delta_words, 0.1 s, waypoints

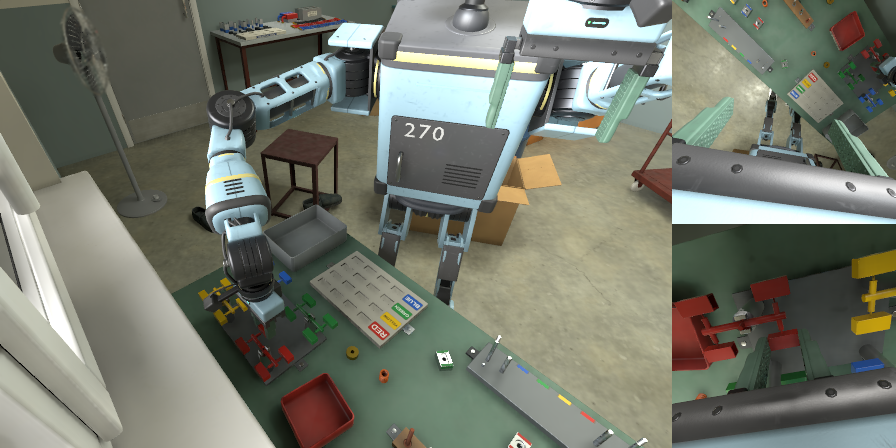R -148 656 446, 0 100 0, -68 0 74, 33. L 246 171 392, 0 100 1, -96 0 29, 110. Base. Camera 1509, 0 64 77, 100 -1 0

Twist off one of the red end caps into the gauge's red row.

R right 0 ccw 11 close 9 L up 1 tipaway 0 B500500500
